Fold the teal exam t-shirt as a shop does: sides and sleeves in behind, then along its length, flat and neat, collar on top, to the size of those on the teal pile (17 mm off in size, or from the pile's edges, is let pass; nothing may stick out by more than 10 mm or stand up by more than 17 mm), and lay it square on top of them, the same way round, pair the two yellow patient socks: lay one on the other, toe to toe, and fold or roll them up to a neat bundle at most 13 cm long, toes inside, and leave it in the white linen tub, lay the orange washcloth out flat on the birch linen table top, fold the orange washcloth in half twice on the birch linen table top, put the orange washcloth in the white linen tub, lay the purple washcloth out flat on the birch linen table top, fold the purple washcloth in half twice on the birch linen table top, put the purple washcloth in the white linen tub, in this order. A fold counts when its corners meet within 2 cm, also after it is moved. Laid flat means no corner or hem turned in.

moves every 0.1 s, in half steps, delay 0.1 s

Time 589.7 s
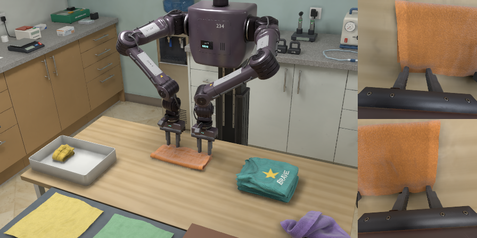C528 R480745639498600496412500547034e435629676 L516745620498600496412500547038e574633601

R507502499 L496502505500500500495
R507504499500500500495 L494502504
R507504499 L493502506502500501495
R509502500500500500495
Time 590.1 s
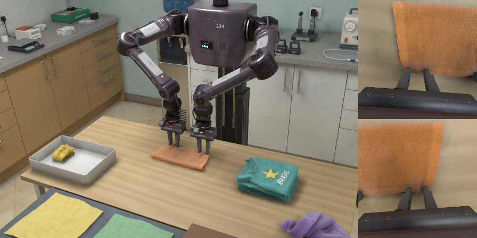C528 R481745638498600497412500547024e436629675 L515745621498600496412500547029e573634601

R510502498 L496502505500502500495
R508502497501500498495 L495502507
R507504499 L496504505500500500495
R504502500500500500495
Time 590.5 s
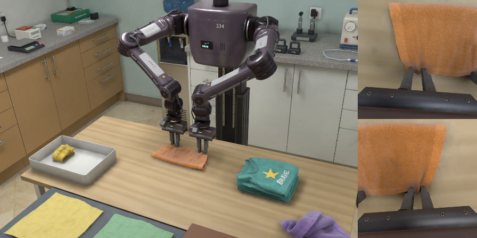C528 R482745638498600497412499547015e437629674 L513745621498600496412500547019e572634601

L499502502502500501495
R502504501500500500497
L501502503500500500497
R499504502500500500497
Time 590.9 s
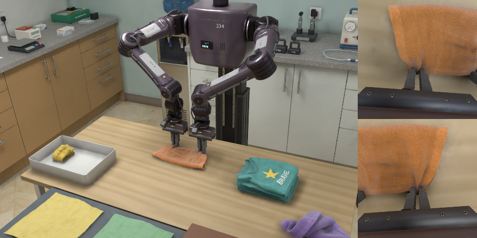C528 R482745638498600497412499547006e437630674 L513745622498600497412500547009e571634601

L502504501500500500497
hold
hold
R498494499501502498500 L501492498503500499504
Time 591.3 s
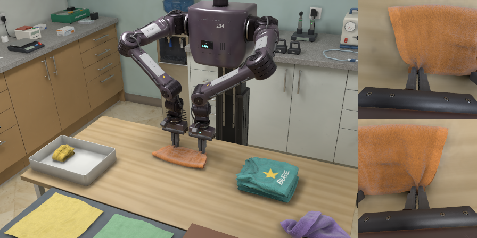C528 R483745638498600497411499546004e437630674 L513745622498600497412500547004e571634601

R497482497503502497504 L500482496
R494472493 L497474492503500499500
R492468492503500497500 L496468489503500497500
R491466490 L495464487
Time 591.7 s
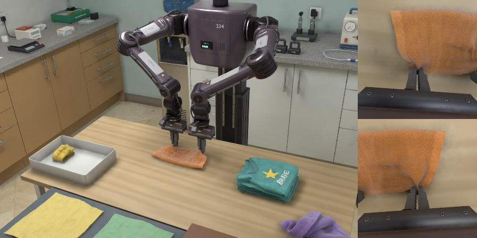C528 R481742637499600498412500547004e436628675 L513742620499600498412500547004e572632601

R489464486500500500500 L494464484
R488466484497500503500 L494466480497500503500
R487468479494500504500 L491468476494500504500
R488470477492500503500 L489470476494500504500
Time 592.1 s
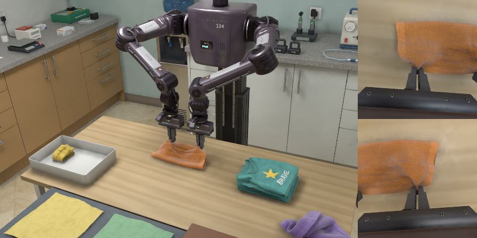C528 R479734633499600498412500547004e435623676 L511735616499600498412500547004e573628600

R486474477494500504500 L491474476494500504500
R486480481495500502500 L492478479495500502500
R490482483495500502500 L495482482495500502500
R495490491 L496490489
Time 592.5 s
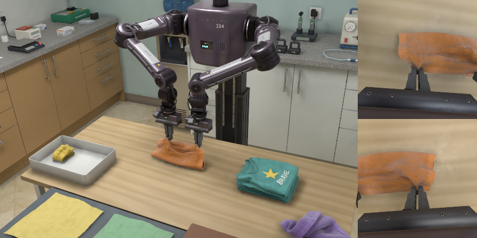C528 R476729628497600494412500547004e434620677 L509729611496600494412499547004e574624600

hold
hold
hold
hold
